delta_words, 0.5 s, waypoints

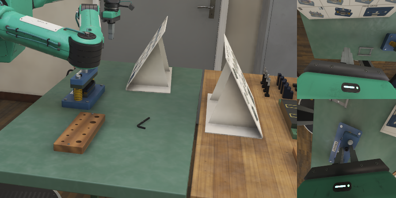R -216 460 1652, 0 100 0, 92 0 38, 20. L -153 400 1955, 0 100 0, -27 0 -96, 0. Base. Camera 582, 2 34 94, 100 -5 0

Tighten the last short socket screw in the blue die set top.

R left 2 up 16 ccw 1 close 2 L right 0 tipaway 0 B500500500
